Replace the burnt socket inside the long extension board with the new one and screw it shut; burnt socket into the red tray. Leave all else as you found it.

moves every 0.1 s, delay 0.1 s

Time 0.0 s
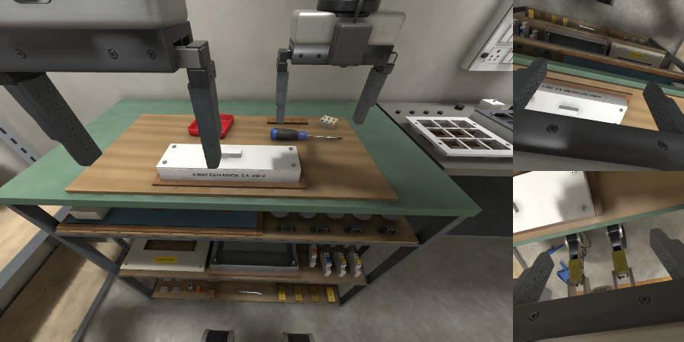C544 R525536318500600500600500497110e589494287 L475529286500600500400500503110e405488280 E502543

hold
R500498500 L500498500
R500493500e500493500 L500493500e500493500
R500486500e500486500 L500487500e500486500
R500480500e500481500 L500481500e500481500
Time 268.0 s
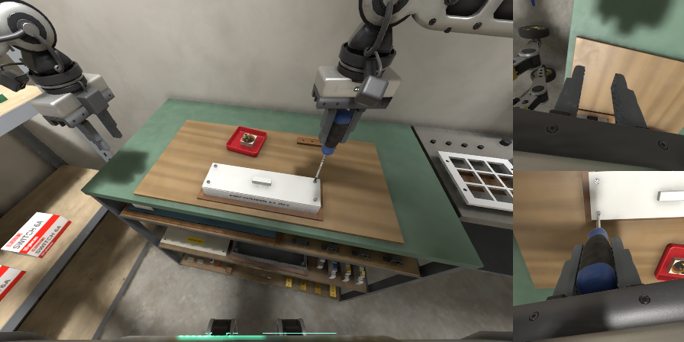C551 R539563323500600500402500480029e602511290 L417573333500600500520500598032e381516271 E500550

R500499499500444500500
R500499499500444500500
R500500500500444500500
R500500500500444500500e500504501
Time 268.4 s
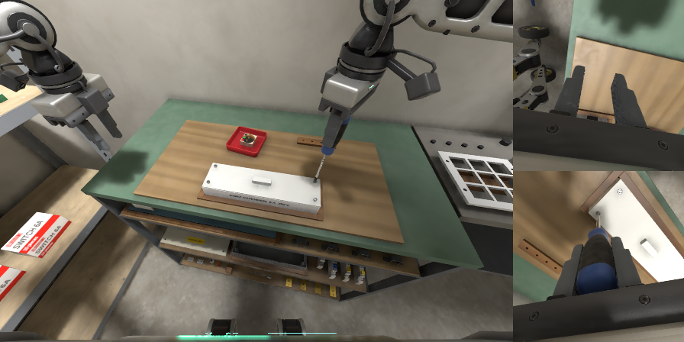C551 R539563323500600500448500414029e603513290 L417573333500600500520500598032e381516271 E500550

R500500500500444500500
R501500500500444500500
R501500500500444500500
R500500500500444500500e500504501
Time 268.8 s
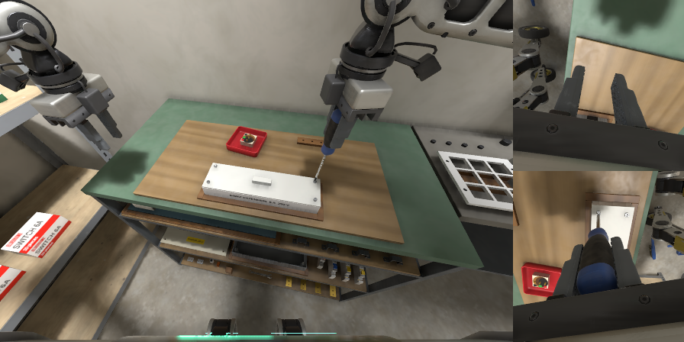C551 R539563323500600500529501404029e603515290 L417573333500600500520500598032e381516271 E500550

R500500500500444500500
R500500500500445499500
R500500500500445499500
R500500500500444500500e499502501
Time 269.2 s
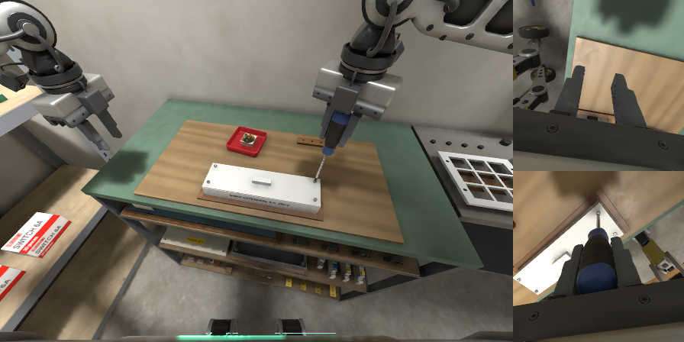C551 R539563323500600500590500456029e603517291 L417573333500600500520500598032e381516271 E500550

R500500500500444500500
R500500500500444500500
R500500500500446500500
R500503501500459500500
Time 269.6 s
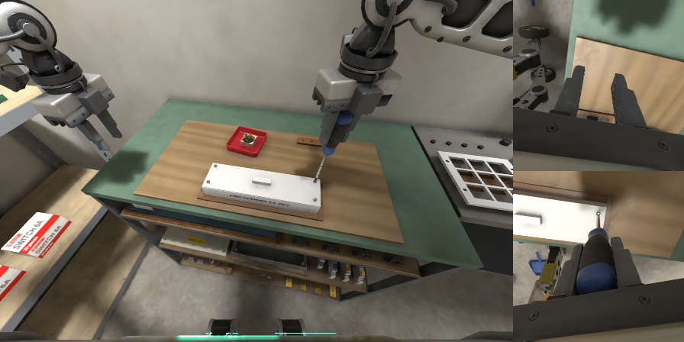C551 R539563323500600500593500537029e603519291 L417573333500600500520500598032e381516271 E500550

R500505500500478500500
R500504500500510500500e499498500
R500504500500540500500e500495499
R500504500500554500500e500495499
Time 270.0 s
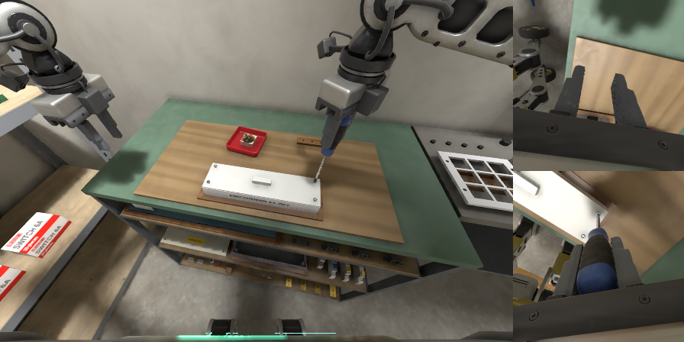C551 R539564323500600500588500547029e603519291 L417573333500600500520500598032e381516271 E500550

R500503500500556500500
R500503500500557500500
R500503500500557500500
R500503500500557500500
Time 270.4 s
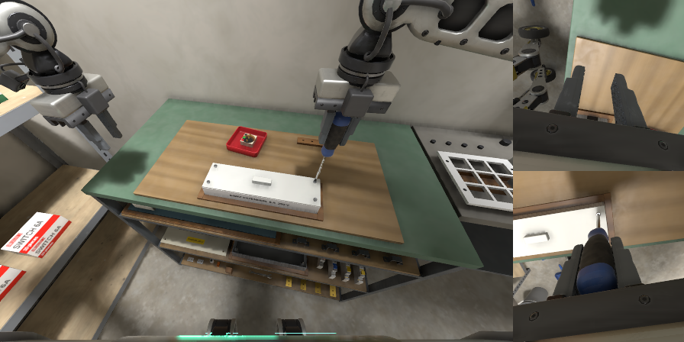C551 R539564323500600500594500467029e603518291 L417573333500600500520500598032e381516271 E500550

R500503500500557500500e501494498
R500503500500557500500
R500503500500557500500
R500503500500557500500
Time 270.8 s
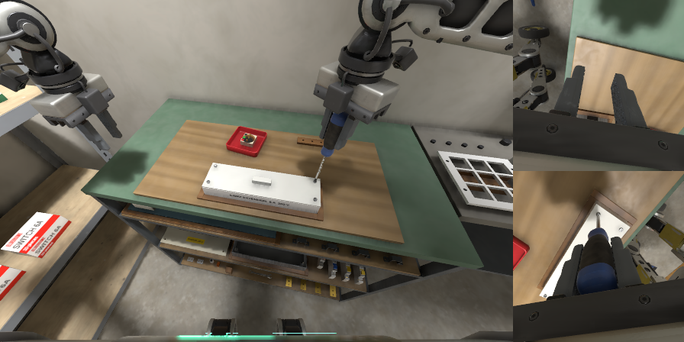C551 R539564323500600500540500408029e603515291 L417573333500600500520500598032e381516271 E500550

R500503500500557500500
R500503500500557500500e501494498
R500503500500557500500
R500503500500557500500
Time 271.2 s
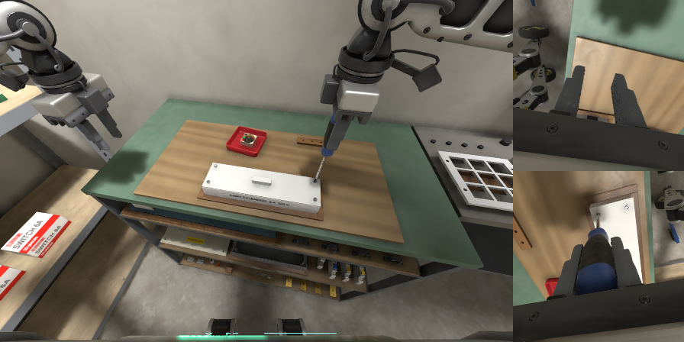C551 R539564323500600500459500409029e603513290 L417573333500600500520500598032e381516271 E500550

R500503500500557500500
R500503500500557500500
R500503500500557500500e500493498
R500503500500557500500
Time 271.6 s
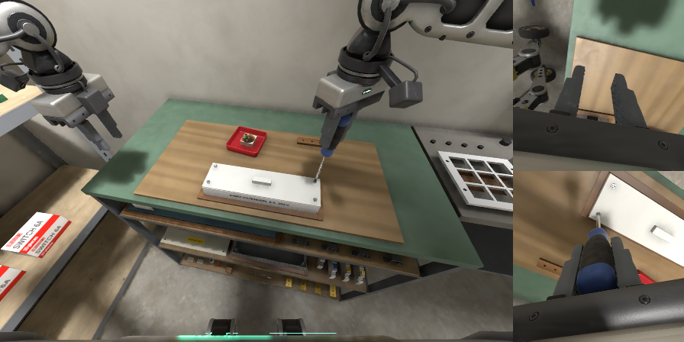C551 R539564323500600500405500469029e603511290 L417573333500600500520500598032e381516271 E500550

R500503500500557500500
R500503501500556500500
R500503501500557500500
R500503500500557500500e499493498
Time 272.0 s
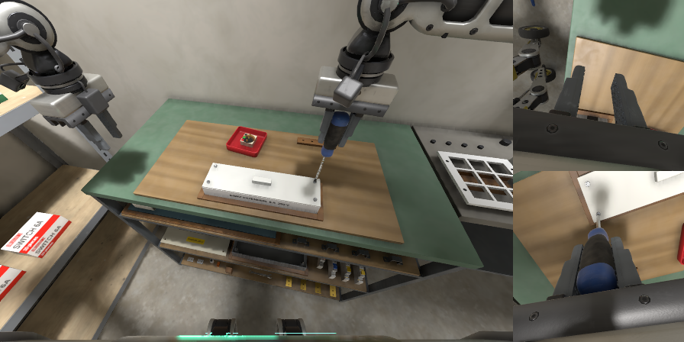C551 R539564324500600500413500549029e602509290 L417573333500600500520500598032e381516271 E500550

R500503500500553500500
R500503500500534500500
hold
R500503500500503500500
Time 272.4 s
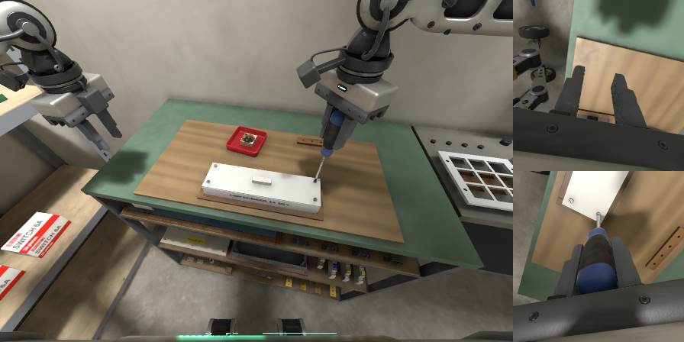C551 R539564323500600500456500590029e602507289 L417573333500600500520500598032e381516271 E500550

hold
hold
R501500500500508501500
R501497500500512501500
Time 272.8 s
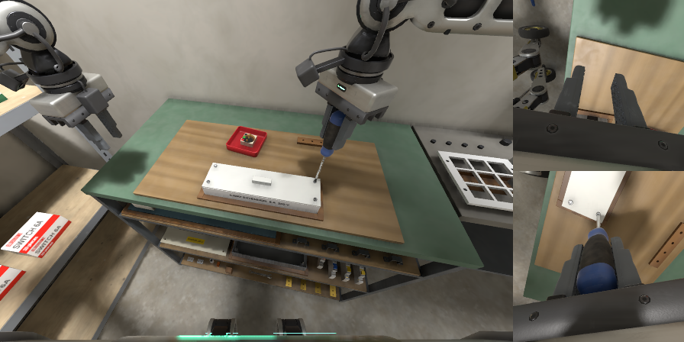C551 R539564323500600500458500591029e602507289 L417573333500600500520500598032e381516271 E500550

R500496500500489500500
R499497500500461500500
R499499500500447500500e499503502
R500499501500445500500
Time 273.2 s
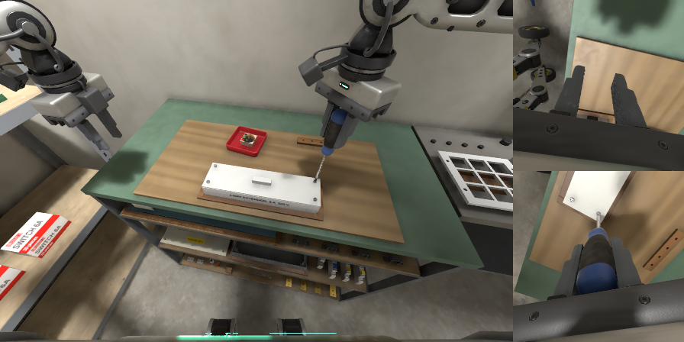C551 R539563323500600500433500575029e602508289 L417573333500600500520500598032e381516271 E500550

R500499500500444500500
R500500499500444500500
R500500499500444500500
R500500500500444500500e501504501
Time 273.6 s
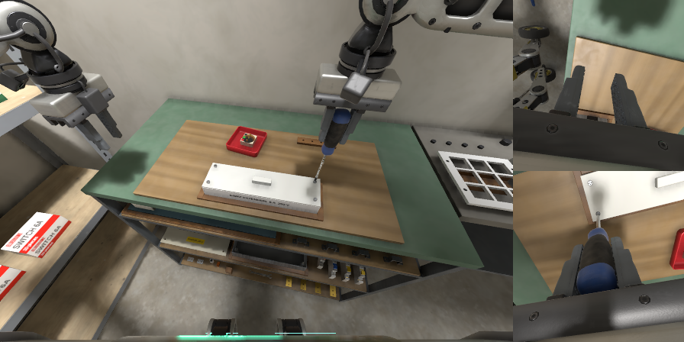C551 R539563323500600500400500501029e602511290 L417573333500600500520500598032e381516271 E500550

R500500500500444500500
R500500500500445500500
R500500500500445500500
R500500500500444500500e501503500
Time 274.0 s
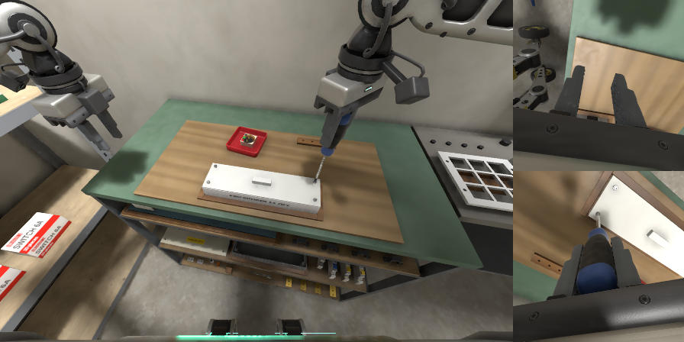C551 R538563323500600500432500427029e603513290 L417573333500600500520500598032e381516271 E500550

R501500500500444500500
R501499500500444500500
R500500500500444500500
R500500499500444500500
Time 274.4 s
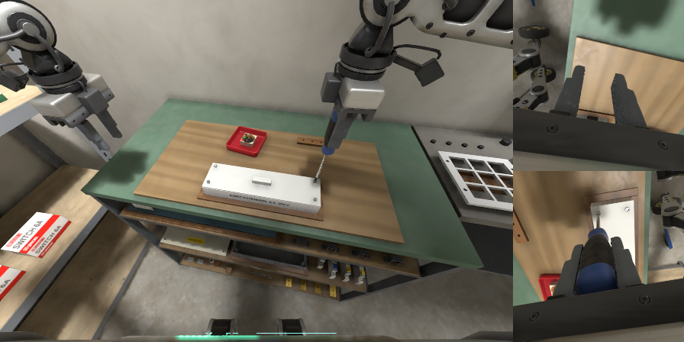C551 R539563323500600500508500400029e603515291 L417573333500600500520500598032e381516271 E500550

R500500499500444500500e501503500
R500500500500444500500
R500500501500444500500
R500500501500444500500
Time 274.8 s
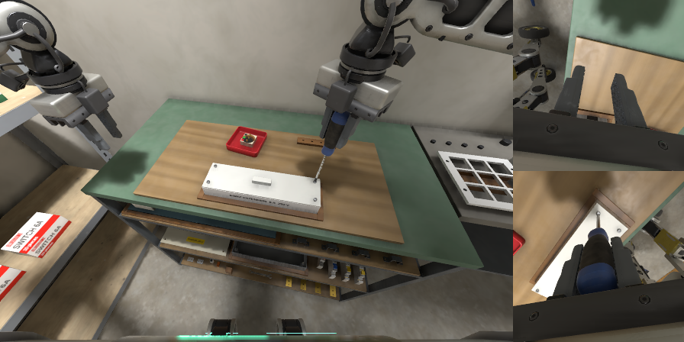C551 R539563323500600501579500439029e603517291 L417573333500600500520500598032e381516271 E500550

R500500500500444500500
R501500500500445500500e500501500
R500499500500445500500
R500500500500447499500
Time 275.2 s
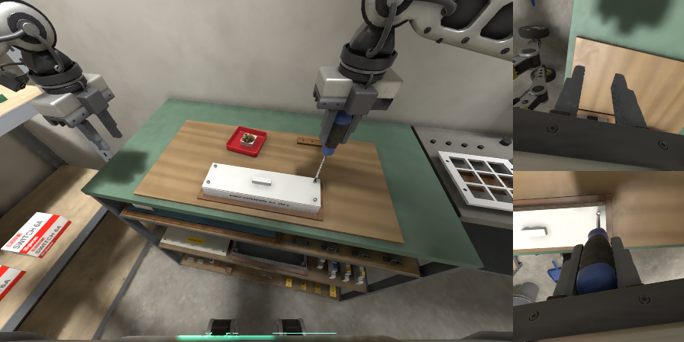C551 R539563323499600500599500517029e603519291 L417573333500600500520500598032e381516271 E500550

R500503500500459499500
R500506500500477500500
R500505500500510500500
R500504500500540500500
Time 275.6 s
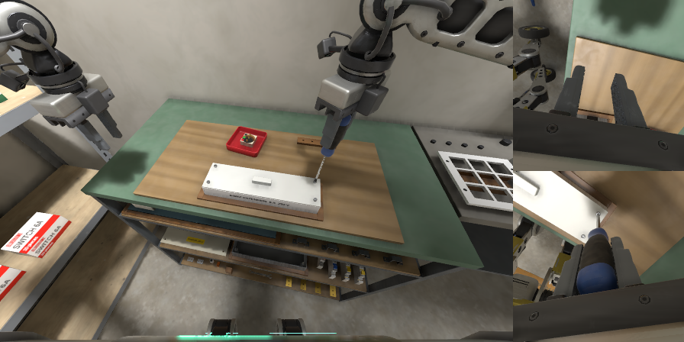C551 R539564323500600500580500560029e603520292 L417573333500600500520500598032e381516271 E500550

R500504500500554500500e500495499
R500503500500556500500
R500503500500557500500
R500503500500557500500
